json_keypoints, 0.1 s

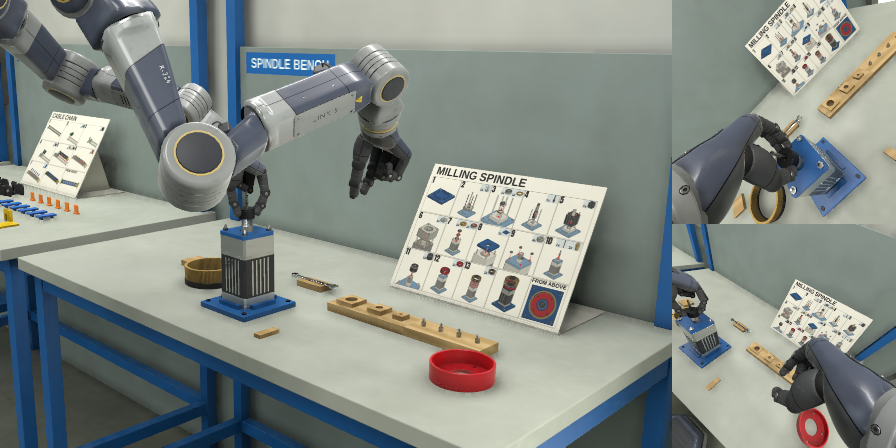R 466 -350 1151, -9 34 -94, 97 26 0, 9, tips 15 30 124, 15 65 126, 6 43 74, -10 40 66, -21 39 60. L 510 -1 1056, 0 0 -100, -98 21 0, 24, tips 15 -26 124, 23 -65 125, 6 -66 125, -10 -43 56, -22 -42 51. Base. Camera -478 -1222 1382, 70 68 -22, 70 -71 1
{"right": {"points": [476.0, -390.1, 1263.2, 451.4, -353.6, 1150.7, 479.7, -346.0, 1150.8], "thumb": [15.1, 29.8, 124.4], "index": [15.2, 64.7, 125.9], "middle": [6.3, 43.3, 73.8], "ring": [-9.8, 40.3, 66.1], "little": [-21.5, 38.9, 59.7]}, "left": {"points": [510.7, -1.7, 1176.1, 488.6, 3.4, 1056.3, 531.9, -5.9, 1056.0], "thumb": [14.9, -25.8, 124.5], "index": [23.4, -64.6, 125.1], "middle": [5.8, -65.6, 125.0], "ring": [-10.0, -43.0, 56.0], "little": [-21.7, -41.8, 50.8]}, "base": [0.0, 0.0, 0.000]}

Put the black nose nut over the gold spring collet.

{"right": {"points": [476.1, -388.7, 1263.6, 451.4, -352.4, 1151.0, 479.8, -344.7, 1151.1], "thumb": [15.5, 29.8, 124.5], "index": [15.0, 64.6, 125.8], "middle": [6.2, 43.9, 73.4], "ring": [-9.9, 40.5, 65.7], "little": [-21.1, 39.4, 59.3]}, "left": {"points": [508.4, -1.0, 1175.5, 495.9, 8.4, 1055.6, 520.0, -9.1, 1055.5], "thumb": [15.5, -38.9, 121.4], "index": [22.5, -58.9, 123.5], "middle": [5.7, -58.4, 122.4], "ring": [-10.1, -43.2, 55.8], "little": [-21.0, -41.0, 51.4]}}
